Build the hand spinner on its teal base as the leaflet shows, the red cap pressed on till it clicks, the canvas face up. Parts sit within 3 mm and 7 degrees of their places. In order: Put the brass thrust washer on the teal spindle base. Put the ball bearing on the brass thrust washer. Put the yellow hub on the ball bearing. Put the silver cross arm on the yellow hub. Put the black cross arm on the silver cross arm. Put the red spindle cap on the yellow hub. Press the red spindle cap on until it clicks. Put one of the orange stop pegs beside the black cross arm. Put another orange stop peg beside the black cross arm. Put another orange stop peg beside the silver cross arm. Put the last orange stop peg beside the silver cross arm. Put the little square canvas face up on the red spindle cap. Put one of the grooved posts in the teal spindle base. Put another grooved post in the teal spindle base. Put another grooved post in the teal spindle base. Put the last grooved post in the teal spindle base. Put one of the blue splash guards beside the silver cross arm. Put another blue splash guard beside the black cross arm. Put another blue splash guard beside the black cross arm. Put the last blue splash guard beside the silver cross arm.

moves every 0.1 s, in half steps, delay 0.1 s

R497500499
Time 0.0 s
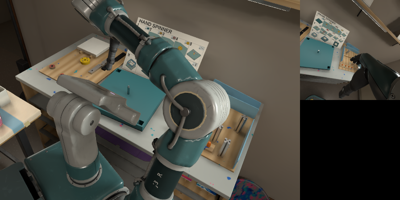C543 R492606401500600499576500565096t515488623i521606624m504606625r487607622l472604602e528575325

hold
Ri501500500r500489501l500498501
Ri502500500m501500500r500458494l502476507
Rm502500500r502436467l506446496
Rm502500500r503448447l507438468
Ri501500500r502476456l504462454
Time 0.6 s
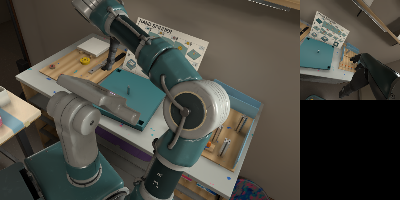C543 R492606401500600499576500565096t515488623i523605624m505606625r488564614l474578609e528575325

Rl502488462
Rl500500484
Ri500498501r500501495l501500494
R502494499t500506501i500491501m500494500
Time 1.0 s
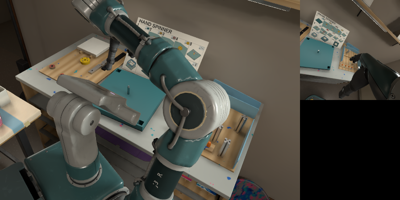C543 R492606401500600499576500565096t515488623i524605624m506606625r490540571l478539563e528575325

R506486499t500511501i500486501m500488500
R526494500t500511501i500488500m500488500r500500499
R550512500500502500500t500513500i500490499m500488500
R572538501500504500500t500513500i500490500m500488500
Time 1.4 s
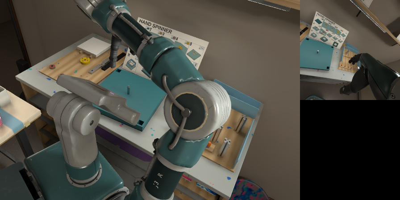C543 R494605401500600499576500565085t515496624i524594626m506598625r490541566l479539559e529576324

R581558501500504500500t500511500i500495500m500489500
R579574500500504500500t500506500i500495500m500495500e565526480
R574580500502504499500t500501500i500499500
R568584501t500508500i500494500m500497500r500500498l500500499
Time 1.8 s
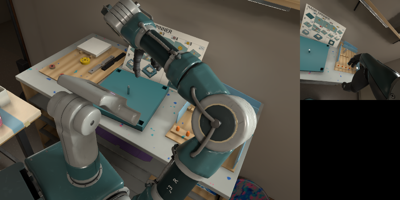C543 R511616402500600499578501563058t515510624i523584625m506583625r490540566l479539559e542580321

R566588502500502500500t500501500i500499500m500498500r500500499l500500501
R562594501499504498500t500506500i500496500m500496500l500501500e551536491
R557596501t500497500i500502500m501500500r500500501l500500501e543534494
R549596502m500501500e542536497
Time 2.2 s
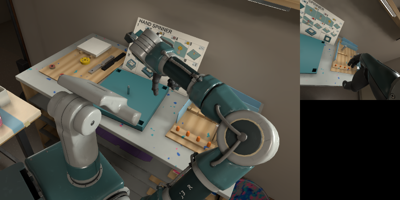C543 R526635402500600500579500561052t515514624i523580625m506581625r490540565l479539559e554588318

R546600501500502500500t500497500e540540502
R540604502e536542508
R533606501500502500500e533542512
R524604500e528540518
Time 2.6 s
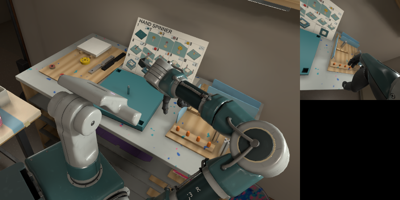C543 R537656402500600500580500560055t515512624i523582625m506582625r490540566l478539560e563596318

R516600502e523540523
R507580501502502499500
R501554502
R497526499
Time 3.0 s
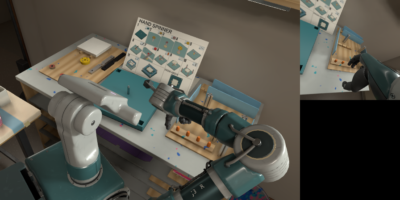C543 R541676402500600500580500560055t515512624i524582625m506582625r490540566l478539560e568604322

R497508499
hold
R498500501
hold
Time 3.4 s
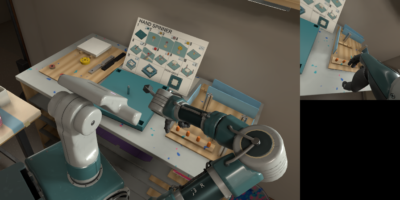C543 R541680402500600500580500559055t515512624i524582625m506582625r490540566l478539560e568605323

hold
hold
R496498500
R494498501
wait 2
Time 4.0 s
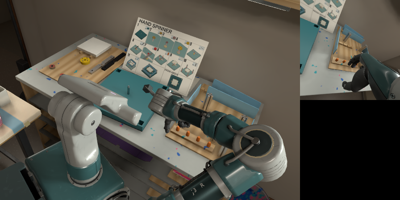C543 R541680402500600500580500559055t515512624i524582625m506582625r490540566l478539560e568605324

hold
B500501501
B502506508
B504515519
B507526533
